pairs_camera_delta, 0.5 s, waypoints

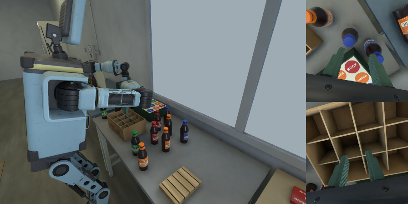R -210 75 1098, 3 91 42, -64 -30 70, 33. L -256 -123 1350, -6 90 44, 21 -42 88, 47. Base. Camera 1444, -3 -91 -42

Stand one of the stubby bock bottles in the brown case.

R: position x=+84 y=-2 z=-74 rotation rx=-1.7 ry=+0.4 rz=+2.0 grip=+14 | L: position x=+0 y=+0 z=+0 | base forward=+0 left=+0 turn_left=+0.0
